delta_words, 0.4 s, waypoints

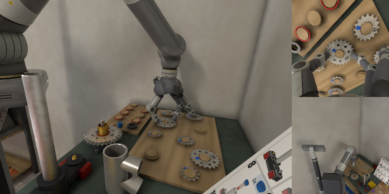R 93 283 590, 0 100 0, 90 0 43, 65, tips 0 -45 171, 30 117 163, 0 44 177, -30 116 164. Camera 320, 1 31 95, 100 -4 0

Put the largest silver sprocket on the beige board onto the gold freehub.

R up 5 tipaway 0 close 15t500509497i500487509m500487498r500487508
